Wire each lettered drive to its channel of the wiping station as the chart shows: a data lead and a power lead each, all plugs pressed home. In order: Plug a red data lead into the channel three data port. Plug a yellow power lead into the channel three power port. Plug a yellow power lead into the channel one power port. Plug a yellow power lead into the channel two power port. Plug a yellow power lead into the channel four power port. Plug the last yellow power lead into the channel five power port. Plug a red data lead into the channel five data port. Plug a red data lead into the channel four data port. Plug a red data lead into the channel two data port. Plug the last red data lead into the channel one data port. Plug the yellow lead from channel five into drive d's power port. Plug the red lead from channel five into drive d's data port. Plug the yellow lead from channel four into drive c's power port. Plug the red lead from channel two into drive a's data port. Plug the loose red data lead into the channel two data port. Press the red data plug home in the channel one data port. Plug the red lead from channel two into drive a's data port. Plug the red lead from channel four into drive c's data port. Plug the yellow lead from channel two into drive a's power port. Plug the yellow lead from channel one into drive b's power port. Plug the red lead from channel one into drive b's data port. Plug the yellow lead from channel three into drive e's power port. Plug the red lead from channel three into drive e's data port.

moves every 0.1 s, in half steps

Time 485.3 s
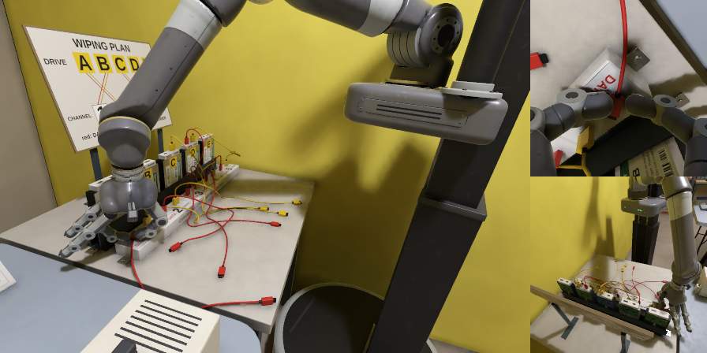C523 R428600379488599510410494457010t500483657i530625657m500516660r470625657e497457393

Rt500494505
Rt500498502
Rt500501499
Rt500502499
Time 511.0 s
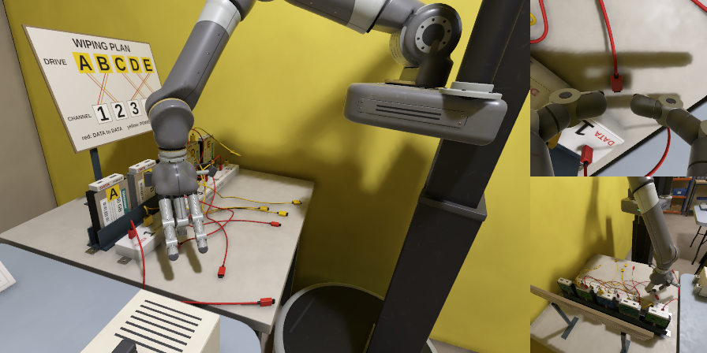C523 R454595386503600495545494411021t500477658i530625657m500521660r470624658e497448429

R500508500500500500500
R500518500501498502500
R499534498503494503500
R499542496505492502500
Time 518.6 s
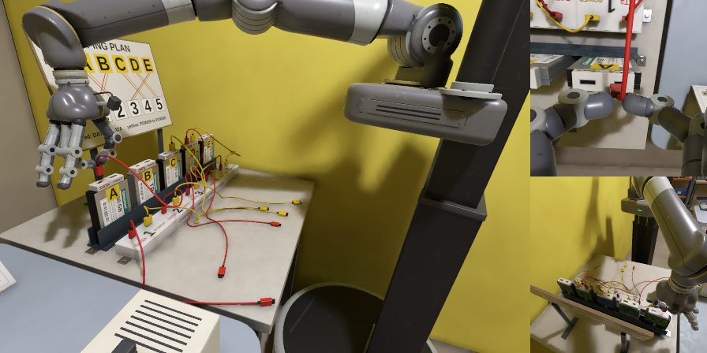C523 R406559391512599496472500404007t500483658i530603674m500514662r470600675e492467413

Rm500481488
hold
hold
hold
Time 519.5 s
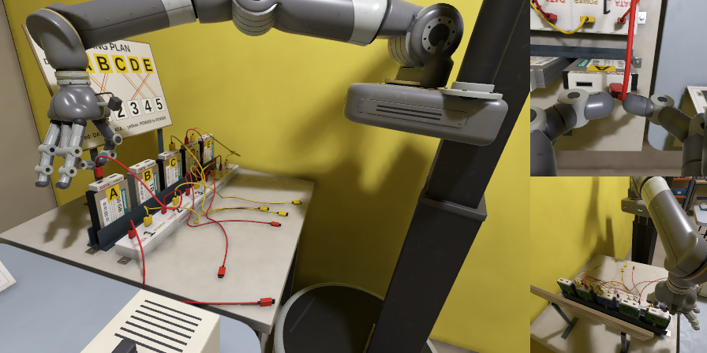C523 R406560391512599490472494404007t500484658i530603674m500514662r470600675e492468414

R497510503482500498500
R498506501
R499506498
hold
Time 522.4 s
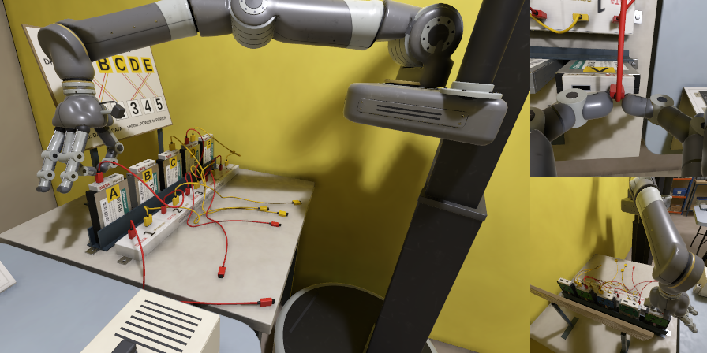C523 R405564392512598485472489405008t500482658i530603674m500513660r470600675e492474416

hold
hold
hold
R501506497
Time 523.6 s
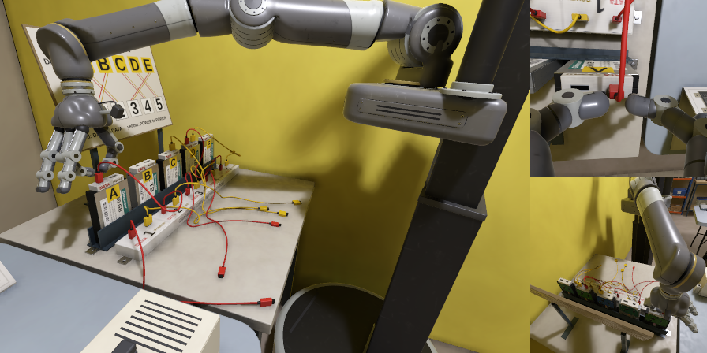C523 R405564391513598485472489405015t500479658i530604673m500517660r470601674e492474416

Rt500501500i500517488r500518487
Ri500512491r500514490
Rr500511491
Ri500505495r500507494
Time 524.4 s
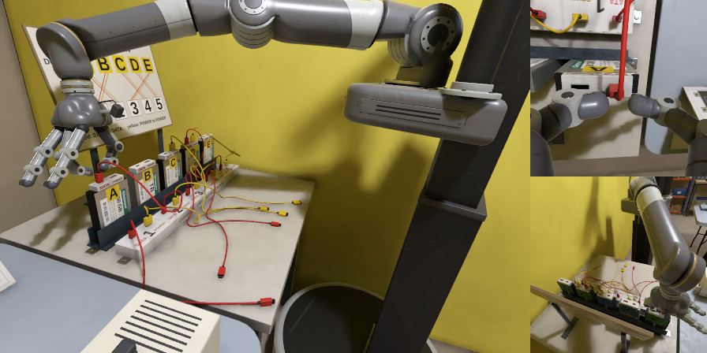C523 R405564391513598485472489405017t500478658i530621660m500519660r470624657e492474416

R503458501
R508444499i500504496
R523438493500494500500
R542446488500488500500e518406534
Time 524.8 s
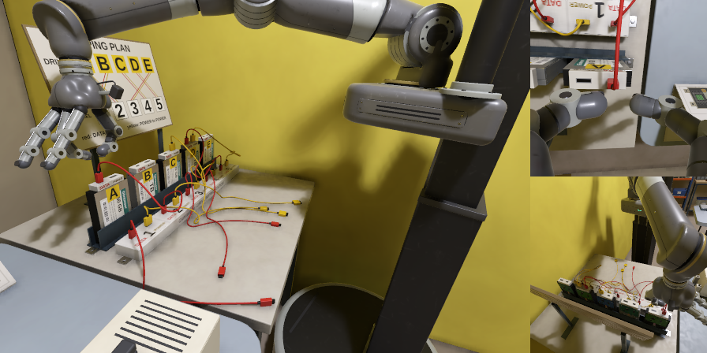C523 R407552391512598485473489404021t500477658i530621660m500521660r470624657e493461419

R562474482501478502500e521408537
R576502479501468502500e522424530
R585518476503460501500e525436525
R596522471501454504500
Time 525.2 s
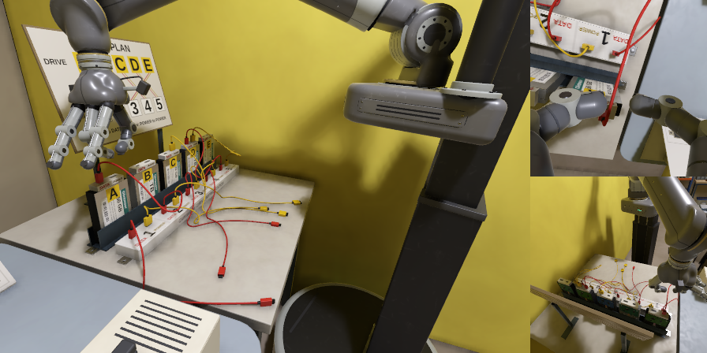C523 R421550387513598489492490401021t500477658i530622660m500521660r470624657e498443426

R605524472501450504500
R609524471501450502500
R606524469499450503500
R606526469499450503500
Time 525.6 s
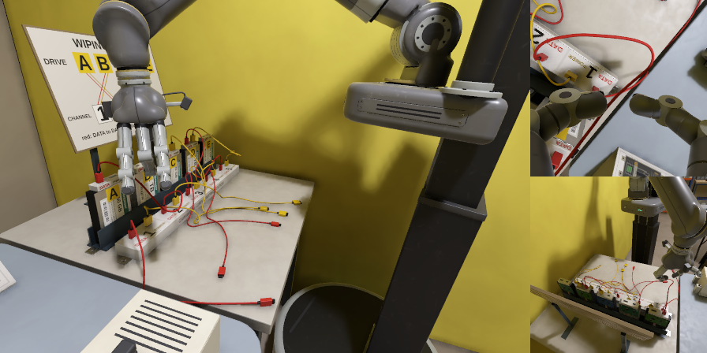C523 R444556380513599495531491405021t500477658i530622660m500521660r470624657e504431429

R602528471499450503500
R599534472499448503500
R587544477499446503500
R576554479497444503500
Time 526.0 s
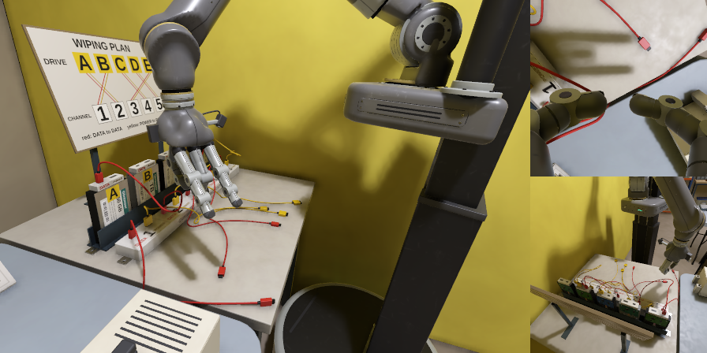C523 R468565374511599499570492429021t500477658i530622660m500521660r470624657e507426427

R562568482495440504500
R549582487495438504500
R539590491495438504500
R531590492495440504500
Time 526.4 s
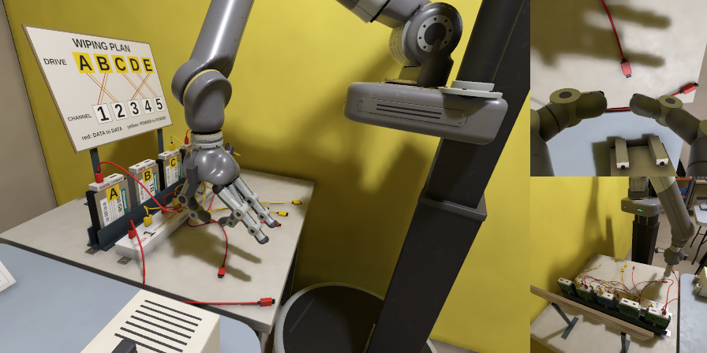C523 R480582370508600500595493470021t500477658i530622660m500521660r470624657e502434422

R524576495497450503500
R516552498496466501500
R507528497496480501500
R503510501
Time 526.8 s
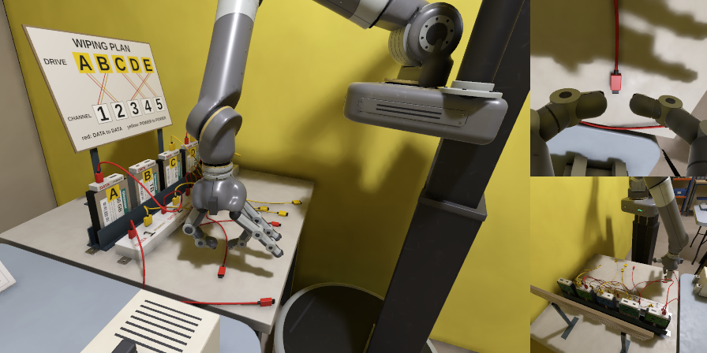C523 R484595369506600500600494499021t500477658i530622660m500521660r470624657e498442419

hold
R500500500500500500500
hold
hold
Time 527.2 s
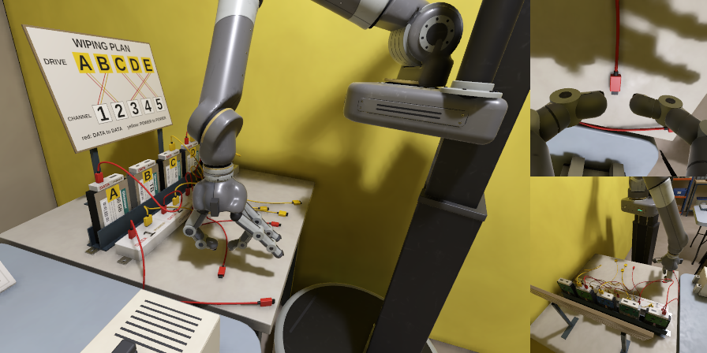C523 R484595370506600500600494499021t500477658i530622660m500521660r470624657e498443419

R500506500
R500516500
R500534500500502500500
R500546500
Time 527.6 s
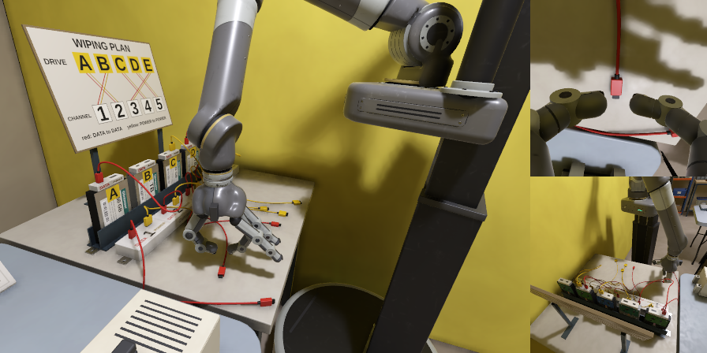C523 R484599370506600500600494499021t500477658i530622660m500521660r470624657e497446418

R501550502500502500500
R501544502e490538491
R502530499e493526494
R500516500e497512493
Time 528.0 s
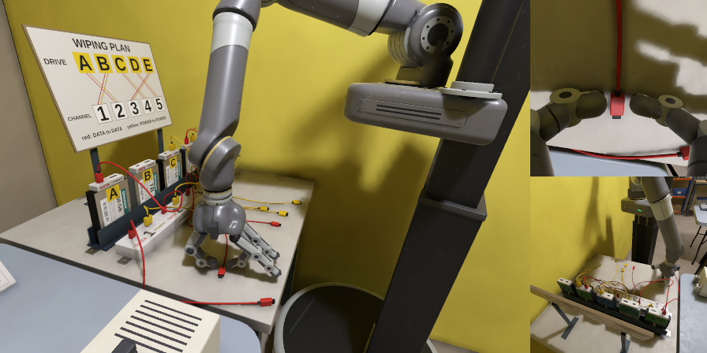C523 R484609370507600500600493498021t500477658i530622660m500521660r470624657e495454416

Re499504498
hold
hold
hold
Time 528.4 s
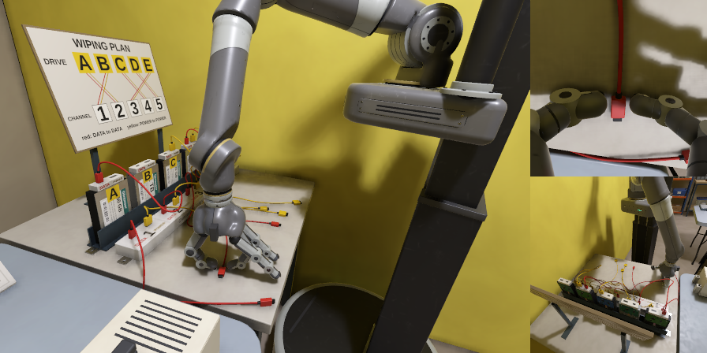C523 R484610370506600500600494498021t500477658i530622660m500521660r470624657e495454415

hold
R499502498t500505500i500503497m500495500
hold
Rt500505500m500495500
Rt500504500m500495500
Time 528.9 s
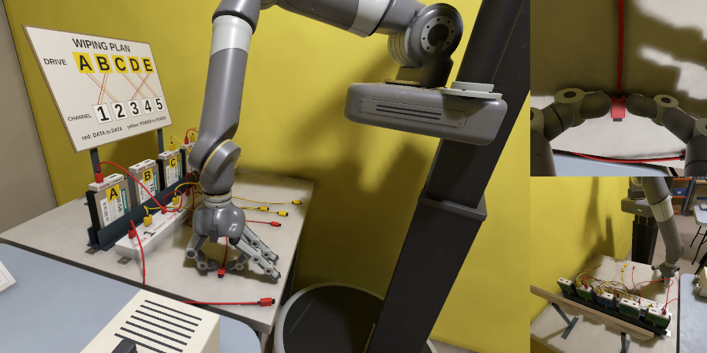C523 R484610369506600500600494498012t500481658i530621660m500516660r470624657e494455415

Rt500503500m500495500
Rt500499500m500499499
Rt500501498i500502498m500495496r500498502
Ri500501499r500496504
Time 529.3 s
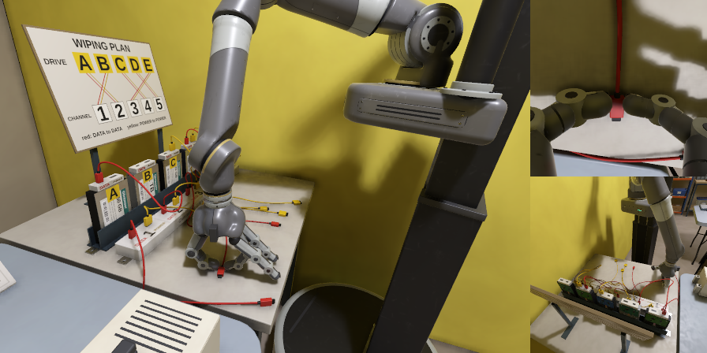C523 R484610369506600500600494498008t500482658i530620661m500513659r470624658e494455415

R500498500t500503498i500500499m500495498r500495504
R500488500i500500499r500494505
R501474502t500504499i500501499m500495499r500494504
R501454502i500502498m500494498r500495504
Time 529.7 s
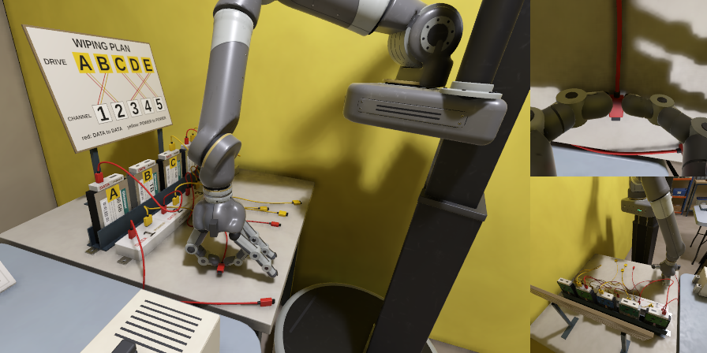C523 R484606370506600500600494498008t500482658i530615665m500513660r470616663e495452416

R500440500t500505498i500502498m500493497r500495504
R500450500
R501468502t500506497i500503498m500491496r500496503
R502484499t500507496i500503498m500490495r500496502
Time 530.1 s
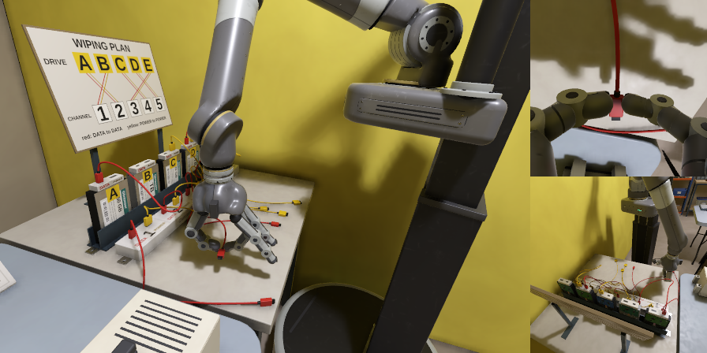C523 R484596370506600500600494498007t500482658i530614666m500513660r470612667e498444419

hold
Rt500508496i500501499m500488494r500497502
Ri500499501r500497502
R499498503500502500500t500509495m500487493r500496503
R500490511500510500500i500497502m500486492r500496502
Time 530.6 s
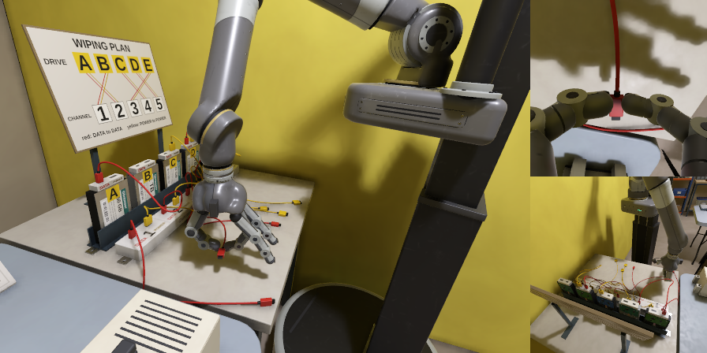C523 R484596370506600500600494497007t500482658i530615666m500513661r470607670e498443419

R503480525502522499500t500510495i500498501r500496502
R507462546501540497500t500510494i500498502m500485491r500497502
R509446563499556498500t500511494i500496503m500484491r500497502
R509438574499564498500t500511493i500494504m500483490r500497502
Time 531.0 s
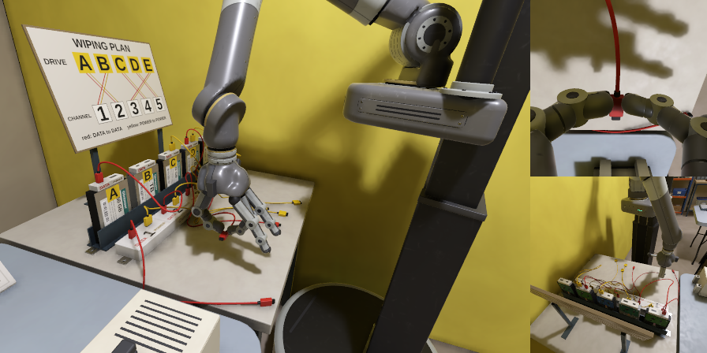C523 R485590377507600499596493474007t500483658i530612667m500513661r470603672e502434426

R507438579499568496500i500497502r500496502
R492442578500568496500t500512493i500498501m500482489r500496502
R474444583502566493500t500512492i500498501m500481488r500496502
R455450582503564490500t500513492i500497502r500497501
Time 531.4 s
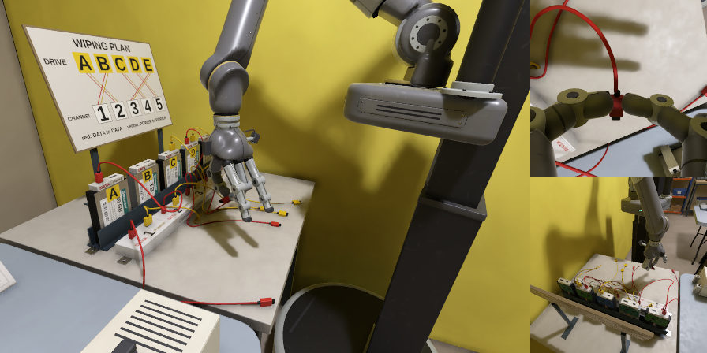C523 R483574397507600495565491425007t500483658i530607671m500513661r470599675e512422441

R439454582504560488500i500496502r500497501
R429456581503560486500
R425460578501558487500
R424470568499548487500i500496502r500499501
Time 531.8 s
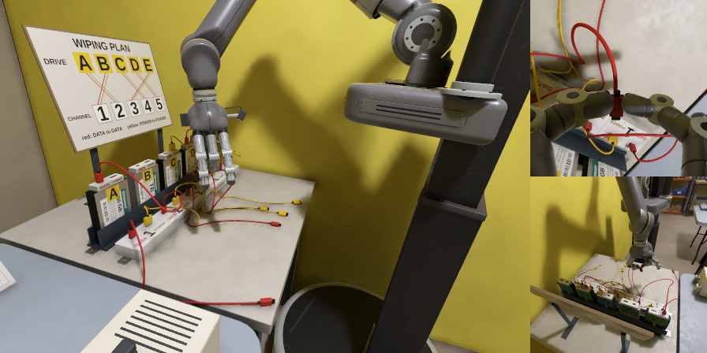C523 R470565412513599492529489405007t500483658i530603673m500513661r470596676e517422452

R421480556499538487500
R419492540499528486500i500496502
R417502528499520486500
R416508522499514486500i500497501
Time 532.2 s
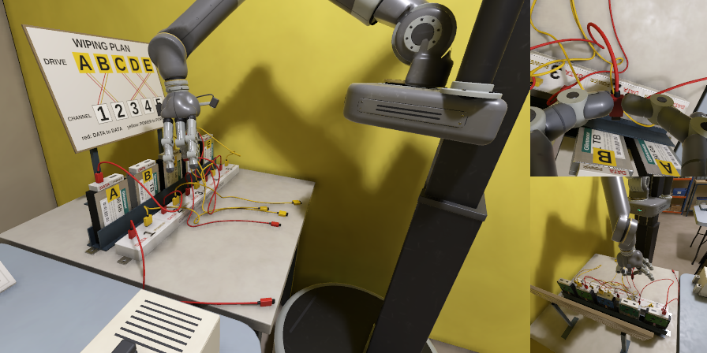C523 R451562424522597486498486401007t500483659i530599675m500513661r470595676e510433454

R417508519499512487500
R424512519498512490500i500497501
R433516515498510490500
R451526513500506494500
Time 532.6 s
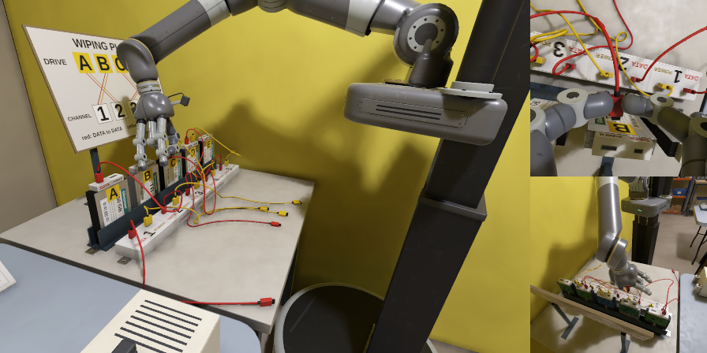C523 R434564428530594482488485402007t500483659i530595676m500513661r470595677e500453448

R471536507499502498500
R481524505501502504500
R481502507503504507500
R481486505504508509500
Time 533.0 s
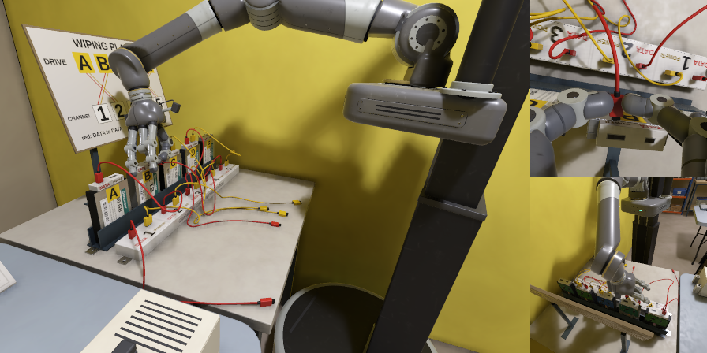C523 R429569430529594481486485402007t500483659i530595676m500513661r470595677e497461446

R483484505504508511500
R480484508508508514500
R480484508508510514500
R483486507505512513500
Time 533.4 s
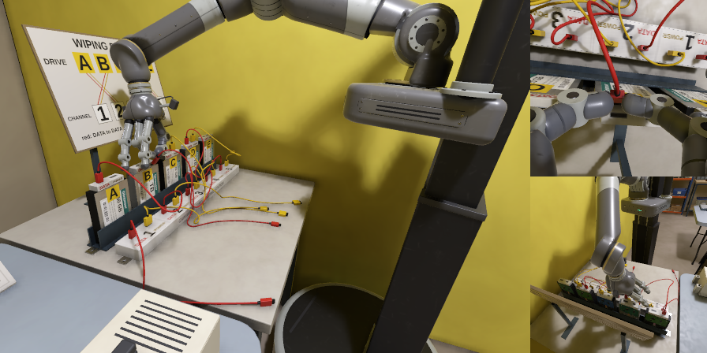C523 R424565431519597484480488403007t500483659i530595676m500513661r470595677e499454447

R483486507505510513500
R487482505506506510500
R493476503504504505500e509480507
R499472513503504503500
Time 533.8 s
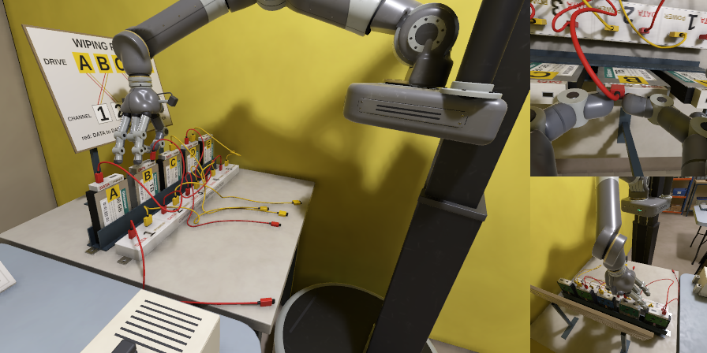C523 R421561432511599487475490404007t500483659i530595676m500513661r470595677e501449448

R502470533505506502500
R506480547508506499500
R508492553508502499500
R508504555508500499500
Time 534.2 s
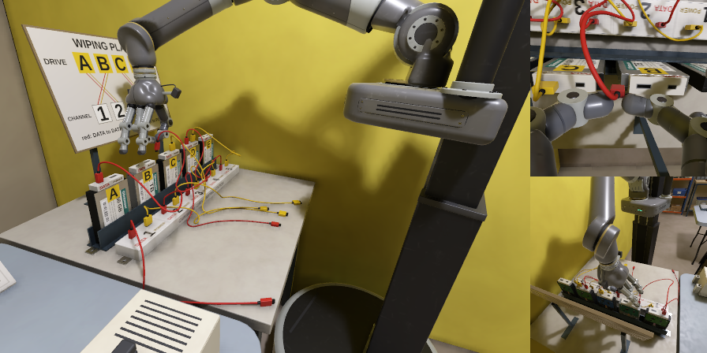C523 R422557441510599492472495404007t500483659i530595676m500513661r470595677e504445451

R511508556507500497500
R510508543506500498500
R504504526504500499500
R501502513504500499500m500479487
